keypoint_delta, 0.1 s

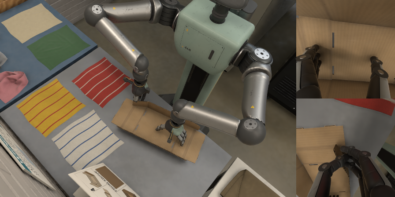R 43 1145 669, 1 100 -1, 43 0 90, 0, tips 0 1 141, 23 -4 143, 0 11 149, -23 -2 144. L 219 1185 476, 0 100 -1, -91 0 42, 126, tips 0 76 145, 23 -74 146, 0 -74 146, -23 -74 146. Base. Camera 1202, 7 86 50, 100 -8 0

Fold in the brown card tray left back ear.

R500495483498500495502500503t500512492i500493498m500478491r500495497 L501511500508500496492501505t500494502i500502501m500503501r500511504 B500500500
